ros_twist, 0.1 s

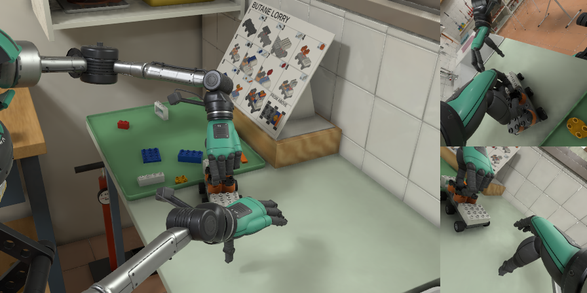R 567 -95 65, 26 29 -92, 77 52 38, 96, tips 15 -12 123, 21 106 124, 4 106 125, -13 107 122, -28 104 102. L 529 102 68, 0 -1 -100, 6 100 -1, 8, tips 18 -30 107, 18 -62 108, 7 -44 68, -10 -42 60, -21 -40 54. Base. Camera 391 -802 674, 14 86 -49, 99 -16 1

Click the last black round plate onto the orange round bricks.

right_twist: {linear: {x: 0.000, y: 0.000, z: 0.000}, angular: {x: 0.00, y: 0.00, z: 0.00}}
right_gripper: {position: 0.096}
right_thumb: {thumb_x: 0.000, thumb_y: 0.000, thumb_z: 0.000}
right_index: {index_x: 0.000, index_y: 0.000, index_z: 0.000}
right_middle: {middle_x: 0.000, middle_y: 0.000, middle_z: 0.000}
right_ring: {ring_x: 0.000, ring_y: 0.000, ring_z: 0.000}
right_little: {little_x: 0.000, little_y: 0.000, little_z: 0.000}
left_twist: {linear: {x: -0.003, y: 0.002, z: -0.011}, angular: {x: 0.00, y: 0.00, z: 0.00}}
left_gripper: {position: 0.000}
left_thumb: {thumb_x: 0.000, thumb_y: 0.000, thumb_z: 0.000}
left_index: {index_x: 0.000, index_y: 0.000, index_z: 0.000}
left_middle: {middle_x: 0.000, middle_y: 0.000, middle_z: 0.000}
left_ring: {ring_x: 0.000, ring_y: 0.000, ring_z: 0.000}
left_little: {little_x: 0.000, little_y: 0.000, little_z: 0.000}
cmd_vel: {linear: {x: 0.000, y: 0.000}, angular: {z: 0.00}}
